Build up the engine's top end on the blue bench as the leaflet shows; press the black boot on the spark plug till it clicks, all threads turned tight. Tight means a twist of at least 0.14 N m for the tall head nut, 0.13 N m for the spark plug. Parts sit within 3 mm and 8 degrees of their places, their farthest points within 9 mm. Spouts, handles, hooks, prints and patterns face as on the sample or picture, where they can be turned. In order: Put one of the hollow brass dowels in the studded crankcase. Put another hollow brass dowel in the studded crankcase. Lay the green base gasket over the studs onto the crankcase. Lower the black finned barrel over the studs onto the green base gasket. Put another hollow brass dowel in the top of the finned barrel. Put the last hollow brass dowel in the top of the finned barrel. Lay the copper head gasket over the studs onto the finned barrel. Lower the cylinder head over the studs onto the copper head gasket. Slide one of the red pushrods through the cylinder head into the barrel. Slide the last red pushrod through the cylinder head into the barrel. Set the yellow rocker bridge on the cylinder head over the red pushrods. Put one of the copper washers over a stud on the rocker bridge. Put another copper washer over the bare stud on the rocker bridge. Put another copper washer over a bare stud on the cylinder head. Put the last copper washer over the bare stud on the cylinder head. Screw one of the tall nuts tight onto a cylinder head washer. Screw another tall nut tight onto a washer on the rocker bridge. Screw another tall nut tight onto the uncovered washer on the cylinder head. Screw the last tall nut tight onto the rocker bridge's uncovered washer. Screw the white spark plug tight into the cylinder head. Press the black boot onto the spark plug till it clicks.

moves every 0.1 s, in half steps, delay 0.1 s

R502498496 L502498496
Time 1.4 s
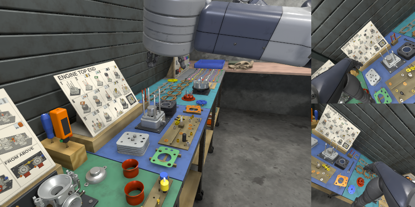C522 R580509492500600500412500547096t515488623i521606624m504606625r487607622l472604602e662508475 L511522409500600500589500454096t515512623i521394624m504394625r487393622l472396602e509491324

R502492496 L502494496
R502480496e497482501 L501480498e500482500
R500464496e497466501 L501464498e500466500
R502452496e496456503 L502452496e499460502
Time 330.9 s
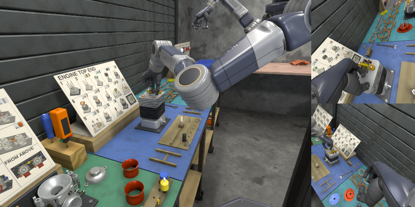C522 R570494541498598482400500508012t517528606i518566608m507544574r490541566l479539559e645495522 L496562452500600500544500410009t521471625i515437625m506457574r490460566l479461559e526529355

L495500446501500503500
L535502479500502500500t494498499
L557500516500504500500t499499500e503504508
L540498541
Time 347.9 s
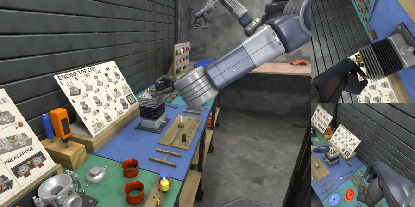C522 R568494540499598482400500508012t517528606i518566608m507544574r490541566l479539559e645495522 L496564449410537477524500403000t515461622i516445625m507456567r490460560l479461554e528530361

L514498498501530498500m500500497r500499498l500499498
L513498495501538498500
L513498495500540500500
L516498494500538500500m500499499r500499499l500499499
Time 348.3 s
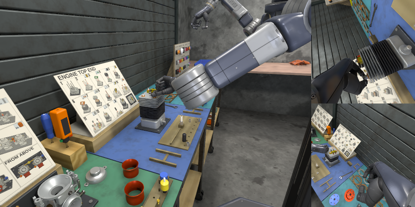C522 R568494540499598482400500508012t517528606i518566608m507544574r490541566l479539559e645495522 L496564449407537494507500400000t515461622i516445625m507456564r490459557l478459552e525527352

L516498494501538498500
L516498494501540498500e489464448
L517498493501538498500r499499499
L519498493501526498500
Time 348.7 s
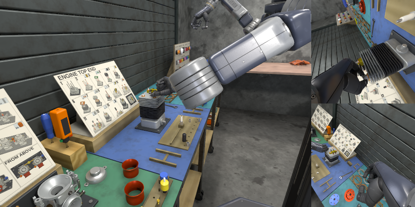C522 R568494540499598482400500508012t517528606i518566608m507544574r490541566l479539559e645495522 L495564449409537518480499402000t515461622i516445625m507455563r490458557l478458551e523521340

hold
L520498496
hold
L520498496499506497500
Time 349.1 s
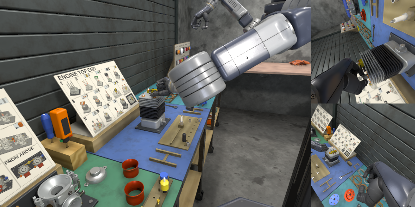C522 R568494540499598482400500508012t517528606i518566608m507544574r490541566l479539559e645495522 L495564449411537527471500404000t515460622i516444625m507455563r490458556l478458551e523519336

L518498495501520498500
L517498493500534500500
L518498491500540500500
L516498490501540498500t505467482r500499500
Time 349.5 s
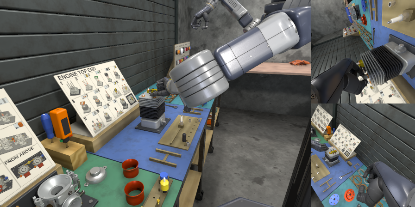C522 R568494540499598482400500508012t517528606i518566608m507544574r490541566l479539559e645495522 L495564449415537537460499408000t516460622i516444625m507455563r490458556l478458551e523517332

L517498488499540497500
L517498488499538497500
L519498489501526498500
Lt505468481
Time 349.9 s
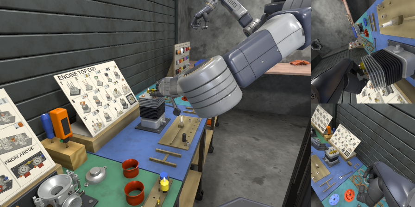C522 R568494541499598482400500508012t517528606i518566608m507544574r490541566l479539559e645495522 L495564449428537558437499423000t516458621i516444625m507455563r490457556l478458551e527521326

hold
hold
L504496495500500500500
hold
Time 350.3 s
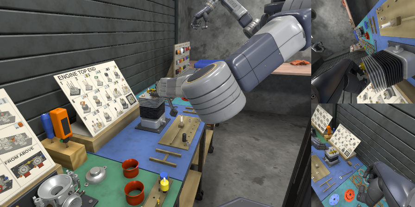C522 R568494541499598482400500508012t517528606i518566608m507544574r490541566l479539559e645495522 L495564449430537561434500425000t516458621i516444625m507455563r490457556l478458551e528522325

hold
hold
L512498488t503481491i505524488
L519498487500502500500t501497499i501504499
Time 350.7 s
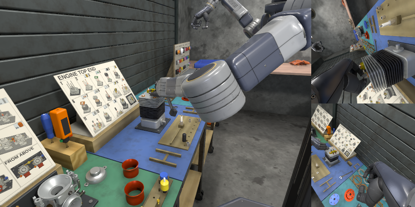C522 R569494541499598482400500508012t517528606i518566608m507544574r490541566l479539559e645495522 L494564450430537561434499425000t515456621i516446624m507455563r490457556l478458551e528522326

L525498485500504500500t500501500i500499500
L524498487t501501499i500499499
Lt501501499i500499499
Lt502501499i500499499m500500502r500501501l500501501
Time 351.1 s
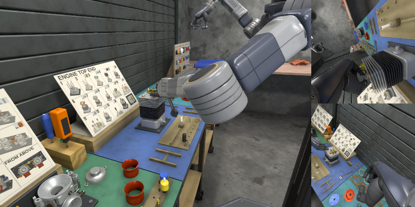C522 R568494540499598482400500507012t517528606i518566608m507544574r490541566l479539559e645495522 L496564449430537562433499425000t514462623i516441626m507455563r490457556l478458551e529522325

Lt501503500i499498499m500499504r500500503l500500503
Lt501504501i499497500m500501505r500502506l500501503
Lt500505502i499497500m499502507r500501503l501502506
Lr500503504
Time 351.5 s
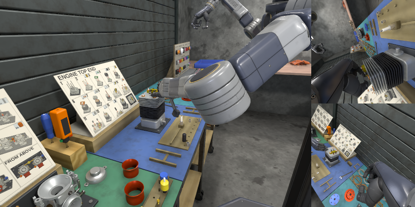C522 R569493540499598482400500507012t517528606i518566608m507544574r490541566l479539559e644495522 L498564448431537562433499426006t515467623i515438625m507454566r490458559l478459553e529522324

L499498497t500502501m499499503r500501505l500500503
Li500501500m500500502l500500502
Lt500499500m500500502r500500502
Lm500501503r500500501
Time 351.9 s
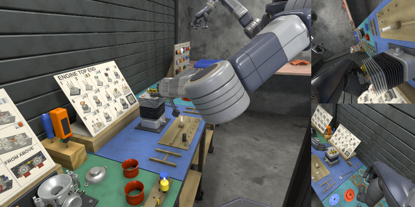C522 R569494540499598482400500508012t517528606i518566608m507544574r490541566l479539559e644495522 L497564448431537562433499426010t515471624i515435625m506456571r490460565l478460558e529522324

Lm500500502l501500501
L501498498500496500500
L503500499500490500500
L504500500500482500500
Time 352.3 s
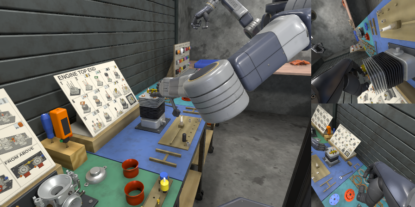C522 R569494540499598482400500508012t517528606i518566608m507544574r490541566l479539559e644495523 L497564448430537560435499424009t515470624i515436625m506457574r490460566l479461559e528522325

L505498503500472500500
L505498503500466500500
L504498502500466500500
L504500502500470500500
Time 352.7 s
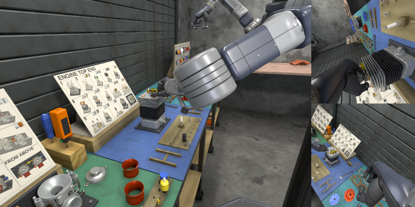C522 R569494540499598482400500508012t517528606i518566608m507544574r490541566l479539559e644495523 L497564449418537544453500412009t515470624i515436625m506457574r490460566l479461559e524517329

L503500499500478500500
L503498499500486500500
hold
hold
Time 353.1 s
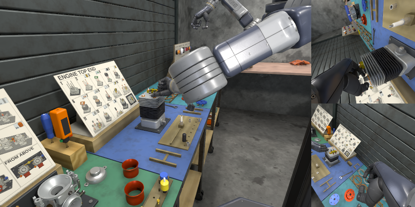C522 R569494540499598482400500508012t517528606i518566608m507544574r490541566l479539559e644495523 L498564449413538531466499406009t515470624i515436625m506457574r490460566l479461559e522517335

Lt500498500i500501500
Lt500495500i500504500
hold
Lt500495500i501504500
Lt500500499i501504500
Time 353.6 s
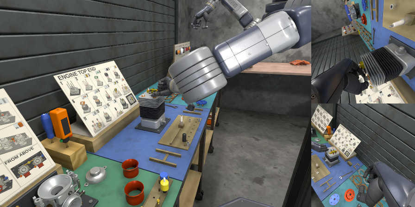C522 R569494540499598482400500508012t517528606i518566608m507544574r490541566l479539559e644495522 L498564449413538531466499406004t515467625i516440625m506457574r490460566l479461559e522517335

Lt500501500
Lt500494498i500504499
Lt502476492i503519492m500500498r500500498l500500498
Lt505462482i507532482m500500497r500500497
Lt506458476i508537476m500500497l501500497
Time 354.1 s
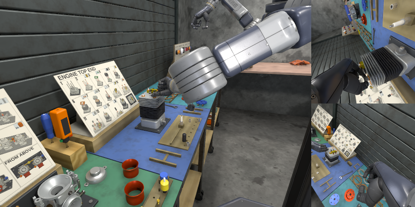C522 R569494540499598482400500508012t517528606i518566608m507544574r490541566l479539559e644495522 L497564449413538531466499406001t515465624i516442625m506456574r490460566l479461559e522517335

Lm500500497r500500497
Lt506459476i508537476m500500497r500500497l501499498
Lm500500497l500500498
Lm500500497r500500497l500500498
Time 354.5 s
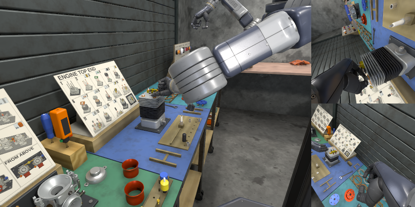C522 R569494540499598482400500508012t517528606i518566608m507544574r490541566l479539559e644495522 L497564449413538531466499406000t515463624i516443625m506456570r490460562l479460556e522517335

Lm500500497l500500498
hold
L502500496500512500500m500500497r500499497l500499498
L501498494502528501500
L502498492500536500500
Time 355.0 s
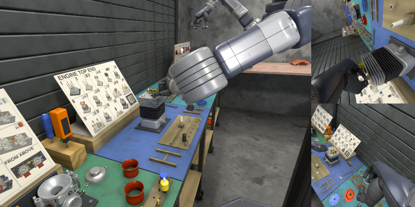C522 R569494540499598482400500508012t517528606i518566608m507544574r490541566l479539559e644495522 L497564449414538534463500407000t515463624i516443625m506456566r490460559l478460553e522516334

L502498492500536500500i508538476m500499498r500499499l500499499
L502500492500538500500
L503500493500538500500t505462478i509540475r500499499l500499499
L503500495500538500500
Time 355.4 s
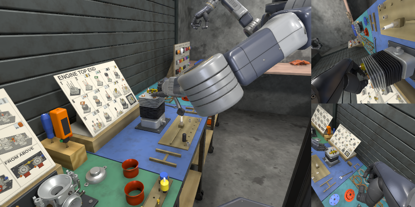C522 R568493540499598482400500508012t517528606i518566608m507544574r490541566l479539559e644495522 L497564448426537556439500421000t516461623i516440625m507455563r490459557l478459552e527520325

L505500494500538500500t504464480i510542473r499498499
L505500494500538500500e507522512
L505500494499540497500i509542474e499512521
L505500494499540497500
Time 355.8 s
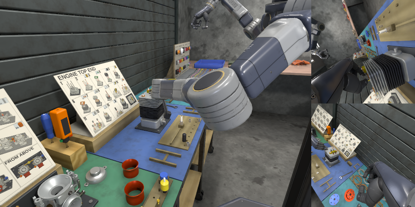C522 R568494540499598482400500508012t517528606i518566608m507544574r490541566l479539559e645495522 L496564448444537574420499440000t517460623i515439626m507455563r490457556l478458551e531526325

L506500492500538500500
L508500493500528500500t503466481
hold
hold
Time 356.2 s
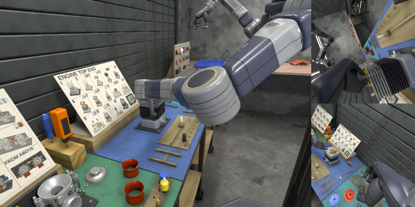C522 R568494541499598482400500508012t517528606i518566608m507544574r490541566l479539559e645495522 L496564447463538585408499460000t517459622i515438626m507455563r489457556l478458551e528525330

L511498496t502471485i508538479
Lt501487495i503517494
L510498498t500501500i500499500
L509498500t500502500i500498500
Lt500502500i500497500
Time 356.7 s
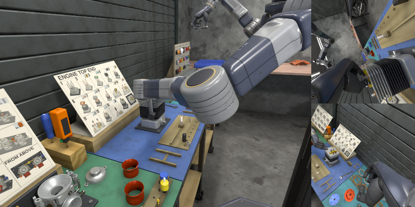C522 R568494540499598482400500508012t517528606i518566608m507544574r490541566l479539559e645495522 L496564447464538585408499462000t517462623i515438626m507455563r489457556l478458551e528525331

Lt500501499i499496500
L501498503t500504500i500498500m500502503r500502504l501502502
Lt499505500m500502505r500501503l500501503
Lt498506501i500501499m500501508r500502507l501502506
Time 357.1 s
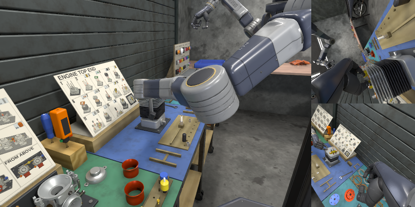C522 R569493540499598482400500508012t517528606i518566608m507544574r490541566l479539559e645495522 L497564448465538586407499462007t517466623i515434626m507455564r490457556l478458551e528525331

Ll500501504
Lt499501501m500500504r500500504
Li500501500m500500502r500500502l500500502
L501500498m500500502r500500502
